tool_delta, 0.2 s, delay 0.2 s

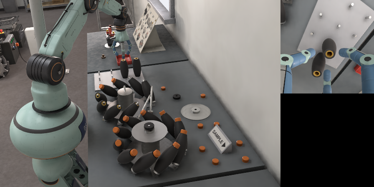R -158 724 1710, -3 100 -3, -14 2 99, 57, tips 0 -37 147, 32 18 146, -32 18 147. Base. Camera 895, -4 51 86, 100 7 0

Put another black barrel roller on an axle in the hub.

R499511514498498497501t500500500i500500500m500500500 B500500500
